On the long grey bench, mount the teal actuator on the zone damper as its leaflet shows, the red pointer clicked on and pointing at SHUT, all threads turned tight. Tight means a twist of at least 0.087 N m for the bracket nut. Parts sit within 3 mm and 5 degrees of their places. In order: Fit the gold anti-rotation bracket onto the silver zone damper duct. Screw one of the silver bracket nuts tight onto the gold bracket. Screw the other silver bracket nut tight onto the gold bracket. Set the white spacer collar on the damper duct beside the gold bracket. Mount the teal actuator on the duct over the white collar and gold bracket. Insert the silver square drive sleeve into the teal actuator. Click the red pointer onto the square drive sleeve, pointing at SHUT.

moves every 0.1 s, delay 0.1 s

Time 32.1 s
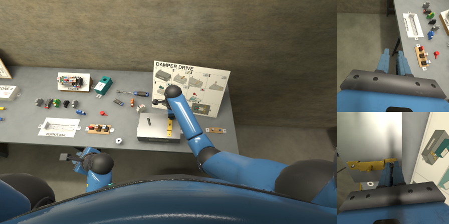C560 R508699355500600500502500600010e542646283 L405672290427564522530500596021e451638197

hold
R500500499
hold
R500499500500496499500
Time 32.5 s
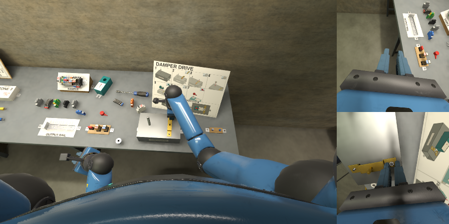C560 R508700355499600500506500600014e542646282 L405672290427564522530501596021e451638197

R500500502500475500500
R499500504500453500500
R498500504500443500500
R497499504500441501500
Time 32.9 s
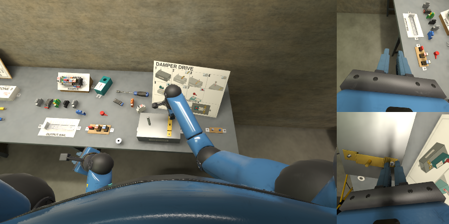C560 R508700356500600500459500591014e542646283 L405672290427564522530500596021e451638198

R497499503500441501500
R497500502500441500500
R496500501500441500500
R495500500500441501500
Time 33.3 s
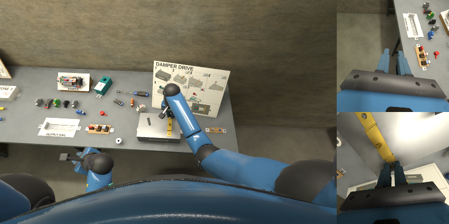C560 R507700357500600500403500525014e541645285 L405672290427564522530501596021e451638197

R495500500500441501500
R496499499501442500500
R496499497501442500500
R497500496500441500500
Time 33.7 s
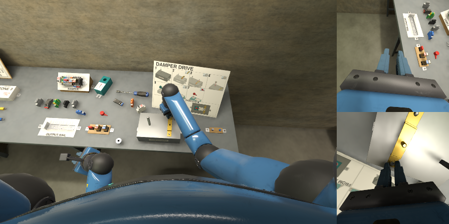C560 R505699357500600500420500440014e540645285 L405672290427564522530501596021e451638197

R498500496500441500500
R498500496500446500500
R499500497500466500500
R500499499500488500486
